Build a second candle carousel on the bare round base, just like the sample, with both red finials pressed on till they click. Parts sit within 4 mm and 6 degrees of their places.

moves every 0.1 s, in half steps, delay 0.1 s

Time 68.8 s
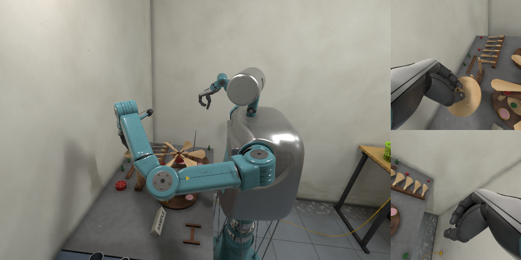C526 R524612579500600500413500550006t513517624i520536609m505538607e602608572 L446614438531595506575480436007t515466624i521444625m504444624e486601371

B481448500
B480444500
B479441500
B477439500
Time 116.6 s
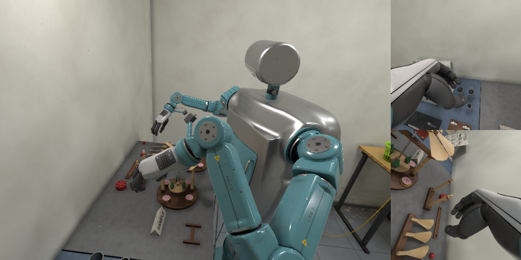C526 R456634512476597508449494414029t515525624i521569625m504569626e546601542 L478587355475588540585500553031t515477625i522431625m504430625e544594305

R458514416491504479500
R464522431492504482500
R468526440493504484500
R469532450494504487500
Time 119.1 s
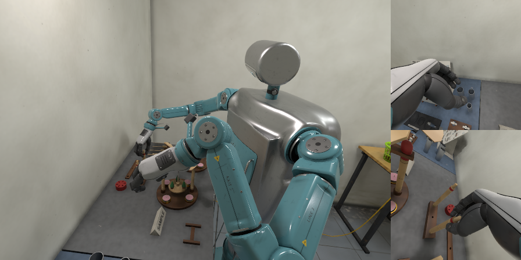C526 R442653485500600500443500418013t516532624i521561625m504560625e519600535 L478587355475588540585500553031t515477625i522431625m504430625e544594305

Rt499504500i500495500m500495500
Rt499500500m500497500
Rt501504499i500498499m500499499
Rt501508497i500497498m500499498
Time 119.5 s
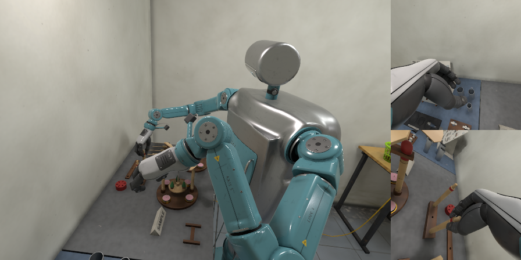C526 R442653485500600500443500418010t515532625i521557626m504557626e519600535 L478587355475588540585500553031t515477625i522431625m504430625e544594305

R500492500
R500474500t500508498i500496499m500496499
R502460501i500495499
R508454502501500498500
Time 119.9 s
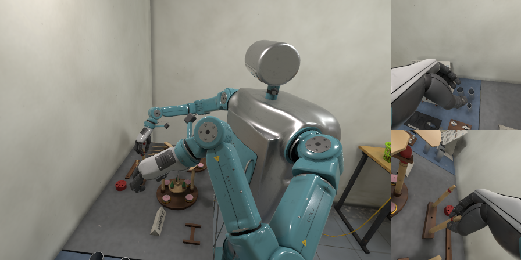C526 R442648485500600500443500418008t515534624i521558625m503557625e518598536 L478587355475588540585500553031t515477625i522431625m504430625e544594305

R525458512503500495500
R550462522503500495500
R567468527503500495500e552454539
R575476527503500495500e567508520
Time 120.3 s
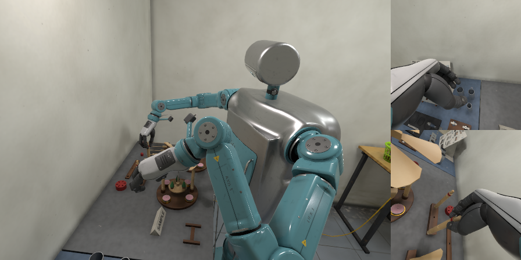C526 R450641489502600502443503418008t515534624i522557625m503557626e522590541 L478587355475588540585500553031t515477625i522431625m504430625e544594305

R576482532e580548505
R584486539502500497500
R591490543500500496500
R595496543499502497500
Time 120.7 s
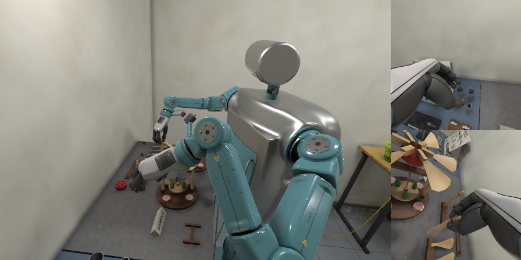C526 R467637496504600503443505418008t515534624i522557625m503557626e538596544 L478587355475588540585500553031t515477625i522431625m504430625e544594305

R595504543497502501500
R596512541496502502500
R597518535496504502500
R597524528498504503500
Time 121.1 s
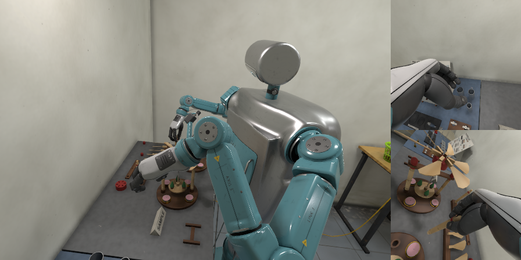C526 R490638505502600500441502419008t515534624i522557625m503557626e569605537 L478587355475588540585500553031t515477625i522431625m504430625e544594305

R595526520499502502500
R583522513499502502500e587518437
R562518508e562522441
R535512504
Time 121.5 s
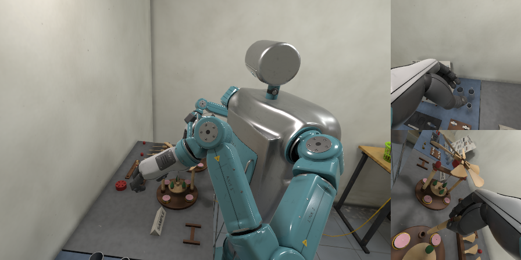C526 R506643508500600500440500420008t515534624i522557625m503557626e585607527 L478587355475588540585500553031t515477625i522431625m504430625e544594305

hold
hold
hold
R500502500499500502500
